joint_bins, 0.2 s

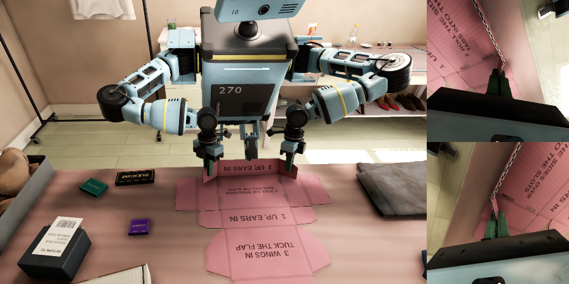R joints 103 44 -98 131 -120 82 -42, 394 -153 48, 22 2 -98, 72 67 17, 2. L joints 129 35 -126 132 -115 64 -26, 386 153 50, 22 0 -98, -75 64 -17, 2. Torso joints 421. Base. Camera 1044 -179 687, -79 5 -61, 5 100 1

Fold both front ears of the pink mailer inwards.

135 122 123 123 132 124 77 0 133 120 125 122 133 122 74 0 128 128 128 128
